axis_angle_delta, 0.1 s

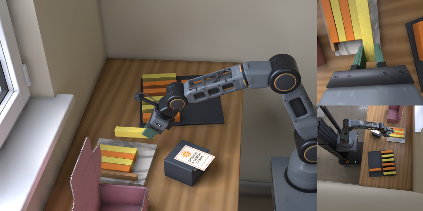R 613 16 110, 53 -6 -85, -10 -100 1, 24. Camera 388 1377 1292, 11 -78 -61, -99 -9 -6

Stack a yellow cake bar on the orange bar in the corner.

position: 2.5 4.9 0.3; rotation: -0.03 -0.74 -0.67 1.5; gripper: 2.3
